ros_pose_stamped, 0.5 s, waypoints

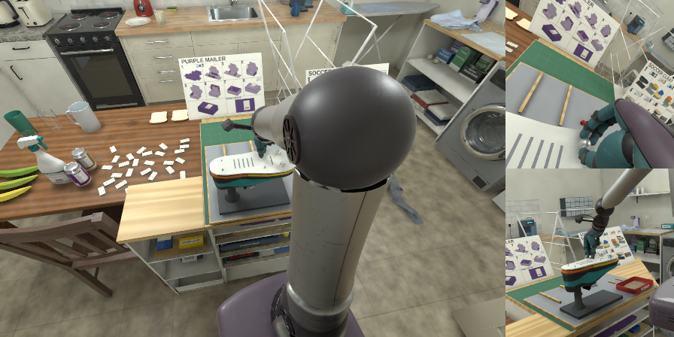R 521 -67 229, -1 1 -100, 91 -40 -1, 10, tips 14 34 124, 24 59 125, 6 58 125, -10 43 56, -22 42 51. Base. Camera 15 129 770, 62 -20 -76, -31 -95 0
pose: {position: {x: 0.5212, y: -0.0675, z: 0.2293}, orientation: {x: -0.838, y: -0.545, z: -0.001, w: 0.007}}
gripper: {position: 0.0096}
thumb: {thumb_x: 0.0141, thumb_y: 0.0341, thumb_z: 0.1239}
index: {index_x: 0.0241, index_y: 0.0590, index_z: 0.1253}
middle: {middle_x: 0.0055, middle_y: 0.0584, middle_z: 0.1250}
ring: {ring_x: -0.0099, ring_y: 0.0426, ring_z: 0.0561}
little: {little_x: -0.0219, little_y: 0.0416, little_z: 0.0513}
base: {forward: 0.0000, left: 0.0000, turn_left: 0.000}

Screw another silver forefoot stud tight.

pose: {position: {x: 0.5219, y: -0.0667, z: 0.2297}, orientation: {x: -0.993, y: -0.116, z: 0.003, w: 0.000}}
gripper: {position: 0.0000}
thumb: {thumb_x: 0.0189, thumb_y: 0.0439, thumb_z: 0.1209}
index: {index_x: 0.0221, index_y: 0.0518, index_z: 0.1232}
middle: {middle_x: 0.0064, middle_y: 0.0549, middle_z: 0.1228}
ring: {ring_x: -0.0108, ring_y: 0.0434, ring_z: 0.0552}
little: {little_x: -0.0215, little_y: 0.0411, little_z: 0.0520}
base: {forward: 0.0001, left: 0.0002, turn_left: 0.001}
